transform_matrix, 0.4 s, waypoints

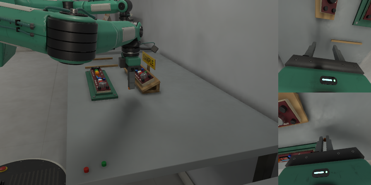R 581 -202 869, 0 0 -100, 0 -100 0, 11. L 677 310 944, 0 1 -100, -100 7 0, 60. Base. Camera 374 -1029 1179, 26 89 -37, 96 -28 0
right matrix: 1.000 -0.004 0.004 0.581 -0.004 -1.000 0.002 -0.202 0.004 -0.002 -1.000 0.869; gripper: 0.011
left matrix: -0.066 -0.998 0.002 0.677 -0.998 0.066 0.006 0.310 -0.006 -0.002 -1.000 0.944; gripper: 0.060
base: 0.000 0.000 0.000

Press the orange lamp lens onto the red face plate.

right matrix: 1.000 -0.007 0.000 0.544 -0.007 -1.000 -0.002 -0.061 0.000 0.002 -1.000 0.875; gripper: 0.000
